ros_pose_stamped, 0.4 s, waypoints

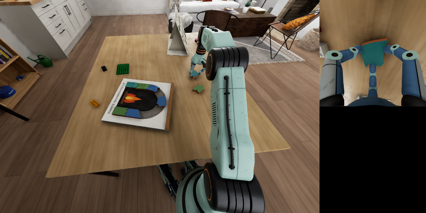R 553 -344 26, 0 -1 -100, 66 75 -1, 52, tips 0 -35 146, 30 18 146, -28 16 145. Base. Head -26 54. Camera 74 178 522, 52 -26 -81, -44 -90 0
pose: {position: {x: 0.5534, y: -0.3443, z: 0.0260}, orientation: {x: -0.351, y: -0.936, z: 0.005, w: 0.000}}
gripper: {position: 0.0521}
thumb: {thumb_x: 0.0000, thumb_y: -0.0347, thumb_z: 0.1464}
index: {index_x: 0.0301, index_y: 0.0179, index_z: 0.1459}
middle: {middle_x: -0.0281, middle_y: 0.0162, middle_z: 0.1454}
base: {forward: 0.0000, left: 0.0000, turn_left: 0.000}
head: {pan: -0.457, tilt: 0.951}

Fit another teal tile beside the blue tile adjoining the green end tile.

pose: {position: {x: 0.5432, y: -0.3175, z: 0.0863}, orientation: {x: -0.420, y: -0.902, z: 0.025, w: -0.095}}
gripper: {position: 0.0372}
thumb: {thumb_x: 0.0000, thumb_y: -0.0217, thumb_z: 0.1426}
index: {index_x: 0.0171, index_y: 0.0059, index_z: 0.1409}
middle: {middle_x: -0.0163, middle_y: 0.0088, middle_z: 0.1410}
base: {forward: -0.0001, left: 0.0000, turn_left: 0.000}
